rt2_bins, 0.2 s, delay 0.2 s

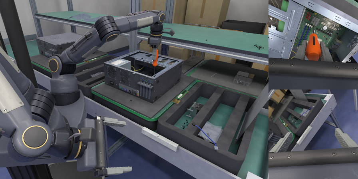R 351 -385 307, 83 32 -47, 5 -87 -50, 110. L 583 272 330, 3 3 -100, -42 -90 -4, 32. Camera 334 -728 672, 11 87 -49, 99 -12 2

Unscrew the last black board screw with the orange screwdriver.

0 128 128 128 128 128 128 0 128 129 128 131 132 44 255
